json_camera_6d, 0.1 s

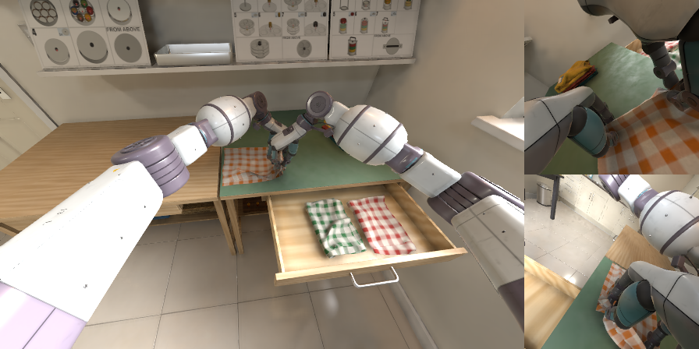R 77 -43 701, -1 70 71, -99 7 -9, 0, tips 22 49 152, 29 69 154, 6 70 154. L 78 -112 840, -3 69 72, -99 6 -10, 5, tips 23 -50 149, 30 -74 153, 5 -77 153. Base. Head -9 46. Camera 1323, 0 -70 -72
{"right": {"position": [0.077, -0.043, 0.701], "rotation": [0.116, 0.708, -0.696, -0.993, 0.074, -0.090], "gripper": 0.000, "thumb": [0.022, 0.049, 0.152], "index": [0.029, 0.069, 0.154], "middle": [0.006, 0.070, 0.154]}, "left": {"position": [0.078, -0.112, 0.840], "rotation": [0.115, 0.718, -0.686, -0.993, 0.065, -0.098], "gripper": 0.005, "thumb": [0.023, -0.050, 0.149], "index": [0.030, -0.074, 0.153], "middle": [0.005, -0.077, 0.153]}, "base": [0.000, 0.000, 0.000], "head": [-0.150, 0.799]}

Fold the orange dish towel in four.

{"right": {"position": [0.077, -0.043, 0.701], "rotation": [0.116, 0.708, -0.696, -0.993, 0.075, -0.090], "gripper": 0.000, "thumb": [0.023, 0.061, 0.148], "index": [0.029, 0.061, 0.151], "middle": [0.006, 0.067, 0.152]}, "left": {"position": [0.075, -0.110, 0.841], "rotation": [0.114, 0.719, -0.686, -0.993, 0.062, -0.100], "gripper": 0.000, "thumb": [0.023, -0.054, 0.148], "index": [0.029, -0.069, 0.152], "middle": [0.007, -0.074, 0.153]}, "base": [0.000, 0.000, 0.000], "head": [-0.152, 0.799]}
